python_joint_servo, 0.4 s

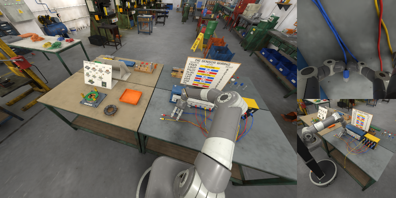R joints 21 69 40 79 -66 59 -143, 699 41 11, -1 0 -100, -94 34 1, 0, tips 0 -14 156, 30 117 163, 0 9 157, -30 114 166. Torso joints 841. Base. Camera 16 179 889, 64 19 -74, 29 -96 0
arm.servo_j([0.367, 1.201, 0.695, 1.380, -1.157, 1.037, -2.489])
arm.gripper.move(0.000)
arm.move_thumb(0.000, -0.014, 0.156)
arm.move_index(0.030, 0.117, 0.163)
arm.move_middle(0.000, 0.009, 0.157)
arm.move_ring(-0.030, 0.114, 0.166)
torso.move(0.841)
base.move(0.000, 0.000, 0.000)

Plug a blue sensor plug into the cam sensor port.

arm.servo_j([0.409, 1.123, 0.714, 1.437, -1.147, 1.039, -2.349])
arm.move_thumb(0.000, -0.011, 0.156)
arm.move_index(0.030, 0.105, 0.171)
arm.move_middle(0.000, 0.005, 0.157)
arm.move_ring(-0.030, 0.101, 0.174)
torso.move(0.842)
